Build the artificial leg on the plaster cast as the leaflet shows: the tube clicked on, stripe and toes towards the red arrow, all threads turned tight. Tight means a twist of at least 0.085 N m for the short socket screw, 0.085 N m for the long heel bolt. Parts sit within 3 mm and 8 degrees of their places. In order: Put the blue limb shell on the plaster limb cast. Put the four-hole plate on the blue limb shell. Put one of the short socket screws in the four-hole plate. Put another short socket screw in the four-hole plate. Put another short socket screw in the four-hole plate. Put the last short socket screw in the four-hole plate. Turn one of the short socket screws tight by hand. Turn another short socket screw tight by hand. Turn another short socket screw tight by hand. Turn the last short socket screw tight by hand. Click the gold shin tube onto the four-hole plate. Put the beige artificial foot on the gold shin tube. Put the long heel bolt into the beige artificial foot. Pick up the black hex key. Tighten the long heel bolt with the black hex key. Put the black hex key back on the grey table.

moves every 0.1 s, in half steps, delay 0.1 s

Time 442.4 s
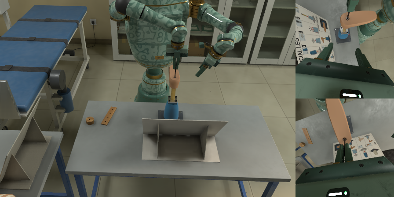C538 R538691559500600500600500493004e472610574 L569689547456588518539500592070e623654601

hold
R500500500500488500500
R501496502500470500500
R501492502499434498500
R498490501497400499500
R498494501498384501500
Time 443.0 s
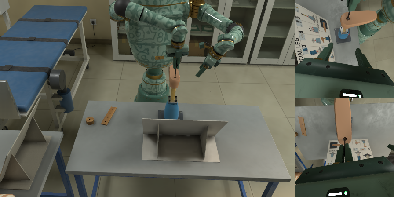C538 R539690559500600500596500527004e470612573 L569689547456588518539500592070e623654601

R498500501498382501500
R498502501498382501500
R498500501498380501500
R498500501497380502500
R499500503498380501500
